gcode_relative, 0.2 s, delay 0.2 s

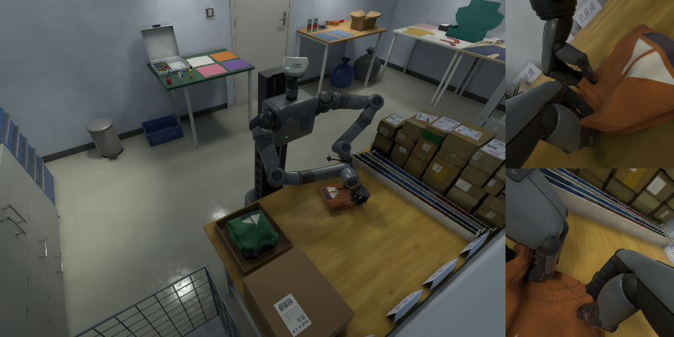R 557 96 22, -7 -2 -100, 48 88 -5, 3, tips 16 28 124, 24 48 124, 6 47 124, -13 47 121. L 455 134 21, 7 4 -100, -99 15 -6, 3, tips 17 -41 123, 25 -64 124, 6 -57 126, -13 -54 121. Base. Camera 1048 -860 1103, -63 38 -68, 52 85 0

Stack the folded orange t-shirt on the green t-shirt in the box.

T1 G91 G1 X0.2 Y-4.3 Z15.1 A0.0 B-0.2 C-0.4 S0.0
T2 G91 G1 X0.8 Y-3.6 Z14.9 A-0.1 B1.0 C-0.5 S0.0
